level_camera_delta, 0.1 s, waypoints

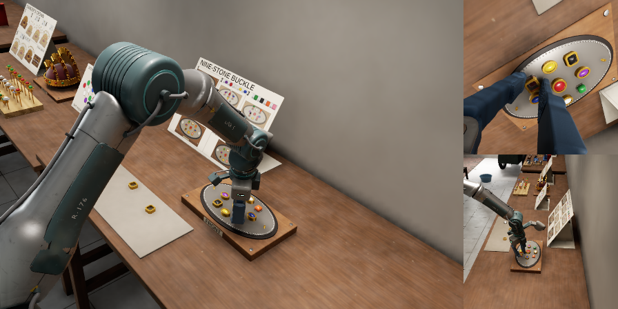R 70 721 854, 1 99 17, 7 -17 98, 27. Base. Camera 785, 4 54 84, 100 -7 0

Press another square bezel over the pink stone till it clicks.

R500510499501500500487 B501499500
